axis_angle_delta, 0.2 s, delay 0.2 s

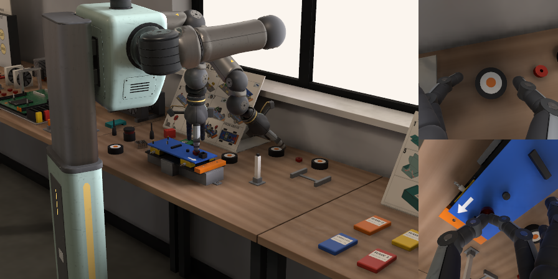R 306 21 883, 0 0 -100, 44 90 0, 0, tips 0 -8 144, 23 86 140, 0 5 146, -23 86 141. L 646 64 832, 71 5 -70, 0 -100 -7, 76, tips 0 47 144, 23 -103 129, 0 -46 146, -23 -103 129. Base. Camera -624 -1819 1623, 44 83 -33, 88 -47 0

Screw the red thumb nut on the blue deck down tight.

right position: -0.2 0.0 0.1; rotation: 0.01 0.01 1.00 52.1; thumb: 0.0 0.4 -0.1; index: 0.0 0.1 0.0; middle: 0.0 -0.7 -0.3; ring: 0.0 0.1 0.0
left position: 0.0 0.0 0.0; rotation: 0.86 -0.48 -0.19 0.1; gripper: 7.6; thumb: 0.0 0.0 0.0; index: 0.0 0.0 0.0; middle: 0.0 0.0 0.0; ring: 0.0 0.0 0.0
base: 0.0 0.0 0.0
